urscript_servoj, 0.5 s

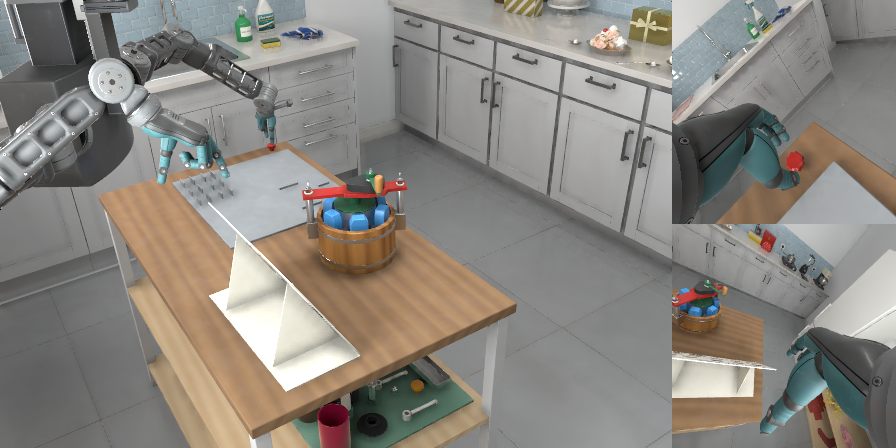R joints 93 96 -58 123 -82 85 -160, 399 -401 494, 0 0 -100, 98 17 0, 72, tips 15 -12 123, 16 105 124, 7 44 75, -10 40 66. L joints 62 90 -103 77 58 -61 119, 296 783 54, 0 0 -100, 34 -94 0, 50, tips 15 -14 124, 24 -79 125, 7 -80 125, -10 -40 66. Torso joints 478. Base. Camera 783 -1483 1035, -10 85 -51, 99 8 -6
servoj([1.6313, 1.6735, -1.0077, 2.1548, -1.4373, 1.4835, -2.7927]) # right
rq_move(65) # right
set_thumb([0.015, -0.012, 0.123]) # right
set_index([0.016, 0.105, 0.124]) # right
set_middle([0.007, 0.044, 0.075]) # right
set_ring([-0.010, 0.040, 0.066]) # right
servoj([1.0746, 1.5662, -1.7934, 1.3432, 1.0058, -1.0621, 2.0687]) # left
rq_move(123) # left
set_thumb([0.015, -0.014, 0.124]) # left
set_index([0.024, -0.079, 0.125]) # left
set_middle([0.007, -0.080, 0.125]) # left
set_ring([-0.010, -0.040, 0.066]) # left
set_torso([0.478])
set_base([0.000, 0.000, 0.0000])

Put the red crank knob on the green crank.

set_middle([0.007, 0.044, 0.074]) # right
set_ring([-0.010, 0.041, 0.065]) # right
servoj([1.0671, 1.5563, -1.7971, 1.3319, 1.0101, -1.0549, 2.0754]) # left
rq_move(122) # left
set_base([0.000, 0.000, 0.0001])
